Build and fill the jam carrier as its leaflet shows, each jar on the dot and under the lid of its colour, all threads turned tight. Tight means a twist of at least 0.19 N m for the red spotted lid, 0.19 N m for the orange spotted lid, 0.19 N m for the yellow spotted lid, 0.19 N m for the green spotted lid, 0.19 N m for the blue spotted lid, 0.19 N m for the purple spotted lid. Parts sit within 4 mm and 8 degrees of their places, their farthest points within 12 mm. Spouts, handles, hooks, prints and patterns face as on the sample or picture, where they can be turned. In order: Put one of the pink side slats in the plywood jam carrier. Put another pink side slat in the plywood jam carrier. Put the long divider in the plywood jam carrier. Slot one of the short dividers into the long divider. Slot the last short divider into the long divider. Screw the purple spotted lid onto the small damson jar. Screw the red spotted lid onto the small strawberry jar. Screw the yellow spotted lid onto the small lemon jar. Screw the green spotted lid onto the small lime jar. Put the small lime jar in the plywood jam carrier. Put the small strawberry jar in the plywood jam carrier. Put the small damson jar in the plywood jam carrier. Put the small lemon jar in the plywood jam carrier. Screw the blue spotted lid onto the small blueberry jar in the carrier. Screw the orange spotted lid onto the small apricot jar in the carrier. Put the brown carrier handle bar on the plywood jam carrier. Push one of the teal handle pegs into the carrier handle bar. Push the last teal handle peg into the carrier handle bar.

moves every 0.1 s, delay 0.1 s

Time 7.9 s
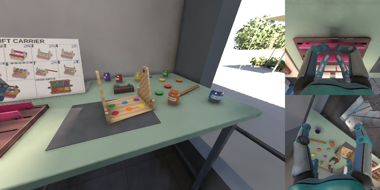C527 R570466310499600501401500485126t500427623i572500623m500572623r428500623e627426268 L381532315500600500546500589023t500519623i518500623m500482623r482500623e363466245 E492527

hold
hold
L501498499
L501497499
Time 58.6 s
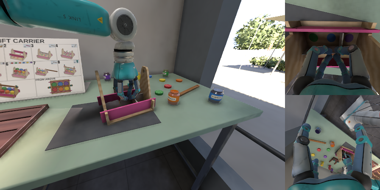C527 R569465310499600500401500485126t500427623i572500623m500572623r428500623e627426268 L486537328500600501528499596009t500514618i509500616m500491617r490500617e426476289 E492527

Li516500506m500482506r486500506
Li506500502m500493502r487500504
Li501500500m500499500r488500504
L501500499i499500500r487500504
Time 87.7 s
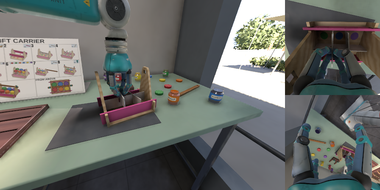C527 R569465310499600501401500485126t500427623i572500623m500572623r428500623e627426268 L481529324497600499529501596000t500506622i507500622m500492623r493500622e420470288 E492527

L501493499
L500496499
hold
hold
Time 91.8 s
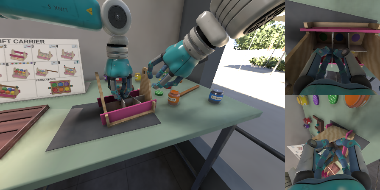C527 R512518324452570554466541416030t500478623i521500623m500521623r479500623e604453300 L481533325496600500529501596000t500505622i507500622m500492623r493500622e421472288 E492527

hold
hold
hold
R500497499
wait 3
R499500500
R498501501
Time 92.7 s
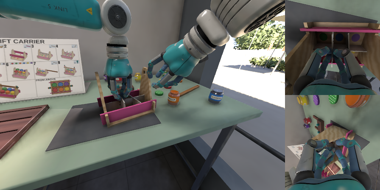C527 R512518324452570554466541416030t500478623i521500623m500521623r479500623e604453300 L481533325496600500529501596000t500505622i507500622m500492623r493500622e421472288 E492527

R496503502
R494505503
R493507505500500501500
R494508506
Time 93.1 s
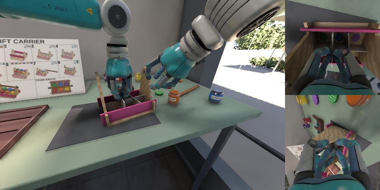C527 R510519325452570554466541416030t500478623i521500623m500521623r479500623e602455302 L481533325496600500529501596000t500505622i507500622m500492623r493500622e421472288 E492527

R495508507
R495507508
R496508507
R497507506t500504500i496500500m500496500r504500500e495504503
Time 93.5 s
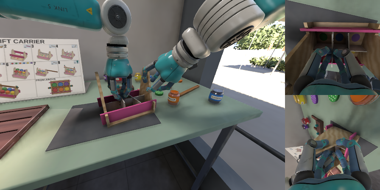C527 R508523328452570554465541416030t500478623i521500623m500521623r479500623e600458303 L481533325496600500529501596000t500505622i507500622m500492623r493500622e421472288 E492527

R498504504t500505500i495500500m500495500r505500500e494501501
R498502502t500505500i495500500m500495500r505500500
R499501501t500505500i495500500m500495500r505500500
Rt500505500i495500500m500495500r505500500
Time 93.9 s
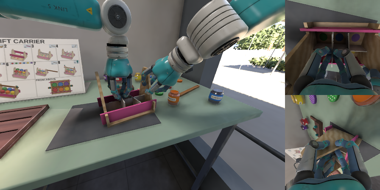C527 R507526331452570553465541416021t500483623i517500623m500517623r483500623e598459304 L481533325496600500529501596000t500505622i507500622m500492623r493500622e421472288 E492527

Rt500505500i495500500m500495500r505500500
Rt500505500i494500500m500494500r506500500
Rt500502499i498500499m500497499r503500499
Rt500509495i486500492m500486492r514500492
Rt500517489i476500483m500476483r525500483
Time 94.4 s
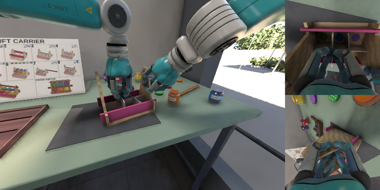C527 R506526331452569554465541416012t500487624i513500624m500513624r487500624e598459304 L481533325496600500529501596000t500505622i507500622m500492623r493500622e421472288 E492527

R500499499t500521485i470500477m500470477r530500477
Rt500520486
Rt500519487
Rm500472478
Rt500518488
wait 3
L498499498
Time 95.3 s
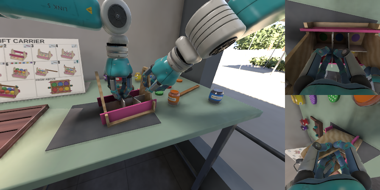C527 R506526331453570554465541416008t500490622i512500623m500511623r489500623e597459304 L481533325496600500529501596000t500505622i507500622m500492623r493500622e421472288 E492527

L497499497
L497499497
L497499498
L497499498
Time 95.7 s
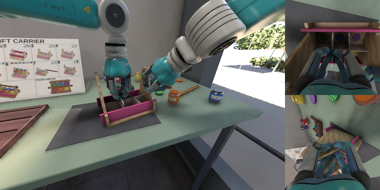C527 R506526331452570554466541416008t500490622i512500623m500511623r489500623e597459304 L481533324497600500529501596000t500505622i507500622m500492623r493500622e420472288 E492527

hold
hold
hold
L497499499
hold
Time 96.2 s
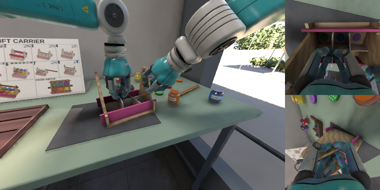C527 R506526331452570553466541416007t500490622i512500623m500511622r489500623e597459304 L480533324497600500529501596000t500505622i507500622m500492623r493500622e419472288 E492527

L497499499
L497500499
hold
L498500499
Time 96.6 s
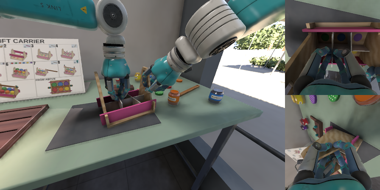C527 R506526331452570553466541416008t500490622i512500623m500511622r489500623e597459304 L480533323497600500529501596000t500505622i507500622m500492623r493500622e419472288 E492527

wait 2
L499500500
Rt500513492i476500484m501478485r523500484
Rt500505498i491500496m500492496r508500496 L500501500
Rt500499500i501500500m500501500r499500500 L500502500
Rt500498500i502500500m500502500r498500500 L500503500
Rt500497500i504500500m500503500r497500500 L499505499
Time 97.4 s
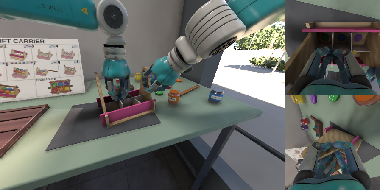C527 R506526331452570554466541416010t500488623i512500623m500512623r488500623e597459304 L480534324496600500529501596000t500505622i507500622m500492623r493500622e419472288 E492527

Rt500497499i504500499m500503499r497500499 L499505499
Rt500489500i511500500m500511500r489500500 L499505499
R501497498t500491500i509500500m500512499r488500499
R502494495m500508500r492500500
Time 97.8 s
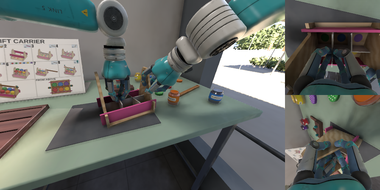C527 R506526331452569554465541416021t500483622i518500623m500517623r483500623e598460304 L480534324497600501529500596000t500505622i507500622m500492623r493500622e419473288 E492527

R504489492m500503500r498500500
R506486489t500499501m500500501
R509483486
R512479484t500494500i505500500m500504500r495500500e513483491
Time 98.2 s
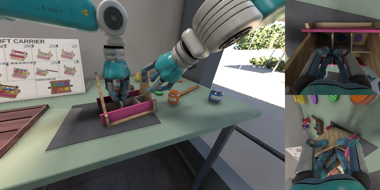C527 R508522328452569554465541416035t500477623i524500623m500525623r476500623e600457303 L480534324497600501529500596000t500505622i507500622m500492623r493500622e419473288 E492527

R518476484499500499500t500489500i511500500m500510500r489500500e517476487 Lt500470473i460499456m500541453r538499456
R522476483498500498500
R527478484495500495500
R532483485492500493500
